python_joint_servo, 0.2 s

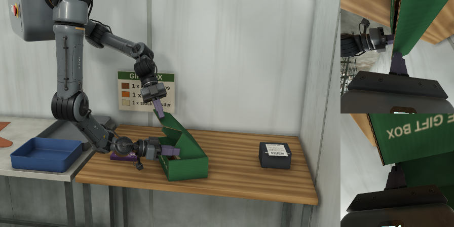R joints -10 7 -42 64 62 11 35, 415 -224 122, 94 -31 -16, 32 95 4, 2. L joints 51 15 -85 90 -43 -21 29, 391 -144 248, 5 -61 -79, 93 -26 26, 0. Torso joints 726. Base. Camera -300 -1473 766, 46 83 -32, 88 -48 1
right.servo_j([-0.171, 0.130, -0.732, 1.112, 1.074, 0.193, 0.619])
right.gripper.move(0.002)
left.servo_j([0.883, 0.268, -1.479, 1.566, -0.758, -0.361, 0.514])
left.gripper.move(0.000)
torso.move(0.726)
base.move(0.000, 0.000, 0.000)

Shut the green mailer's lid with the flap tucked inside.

right.servo_j([-0.173, 0.133, -0.733, 1.124, 1.070, 0.181, 0.613])
right.gripper.move(0.001)
left.servo_j([0.853, 0.263, -1.501, 1.526, -0.715, -0.353, 0.466])
